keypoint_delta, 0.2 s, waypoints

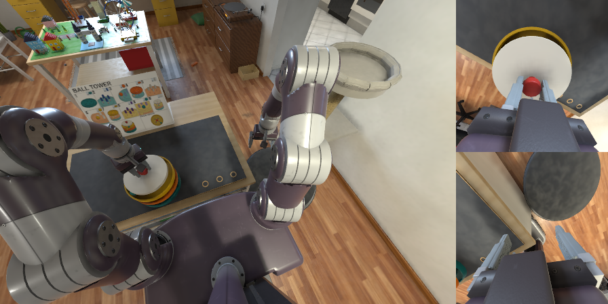R 158 649 420, 0 100 0, 100 0 -7, 94. L -343 597 267, 1 100 0, 73 0 68, 36. Base. Camera 1570, 0 86 51, 100 0 0

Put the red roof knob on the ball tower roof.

R500500500 L500501499504499474496500530 B500500500
